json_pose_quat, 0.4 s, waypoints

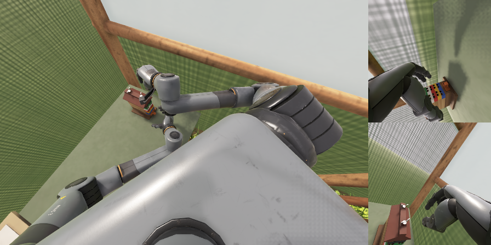R 525 -111 294, 43 10 -90, 90 -2 43, 9, tips 17 28 124, 25 64 125, 6 44 75, -13 41 67. L 442 -94 99, 76 44 -47, -50 87 1, 84, tips 16 4 123, 28 -96 125, 6 -97 125, -17 -97 121. Base. Camera 99 -35 727, 35 -24 -91, -57 -83 0
{"right": {"position": [0.525, -0.111, 0.294], "rotation": [0.118, 0.689, 0.688, 0.194], "gripper": 0.009, "thumb": [0.017, 0.028, 0.124], "index": [0.025, 0.064, 0.125], "middle": [0.006, 0.044, 0.075], "ring": [-0.013, 0.041, 0.067]}, "left": {"position": [0.442, -0.094, 0.099], "rotation": [0.495, -0.219, 0.830, 0.137], "gripper": 0.084, "thumb": [0.016, 0.004, 0.123], "index": [0.028, -0.096, 0.125], "middle": [0.006, -0.097, 0.125], "ring": [-0.017, -0.097, 0.121]}, "base": [0.000, 0.000, 0.000]}

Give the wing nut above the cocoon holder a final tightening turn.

{"right": {"position": [0.521, -0.114, 0.299], "rotation": [0.125, 0.687, 0.686, 0.204], "thumb": [0.016, 0.029, 0.124], "ring": [-0.013, 0.041, 0.066]}, "left": {"position": [0.414, -0.031, 0.127], "rotation": [0.495, -0.220, 0.829, 0.139], "gripper": 0.085, "thumb": [0.016, 0.005, 0.124], "index": [0.028, -0.097, 0.125]}, "base": [0.000, 0.000, 0.001]}
